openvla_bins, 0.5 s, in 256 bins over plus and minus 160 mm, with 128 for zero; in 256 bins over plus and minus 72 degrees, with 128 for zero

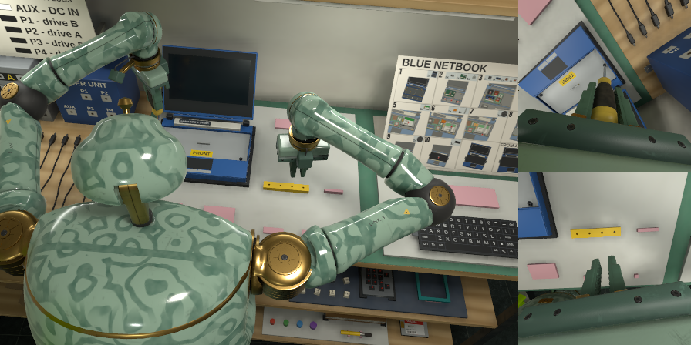R 93 -3 1091, -3 55 83, 100 -5 8, 13. L -263 -182 1151, -3 60 80, -58 -67 47, 29. Base. Camera 1842, 3 -60 -80

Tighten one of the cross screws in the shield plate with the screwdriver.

128 128 128 128 128 128 30 126 128 128 131 75 56 1 128 128 128
